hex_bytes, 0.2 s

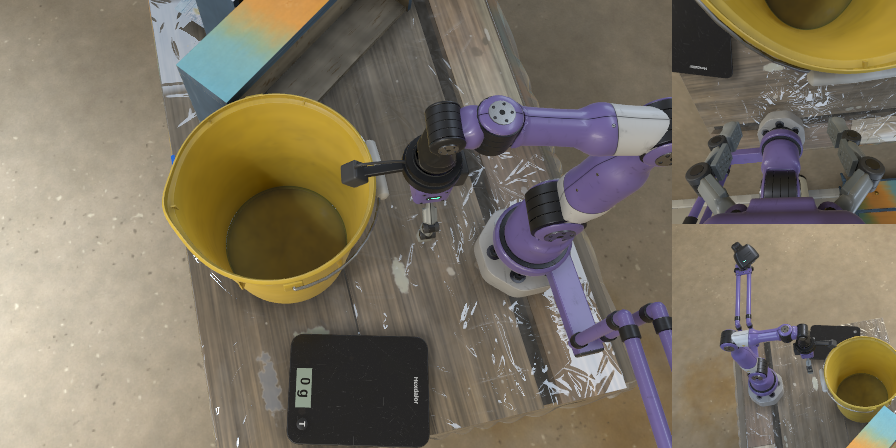R 100 811 325, -3 100 0, -15 0 99, 82. Camera 1075, -1 94 34, 100 1 0

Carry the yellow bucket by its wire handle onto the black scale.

7D68507BB7F08EF9DD008
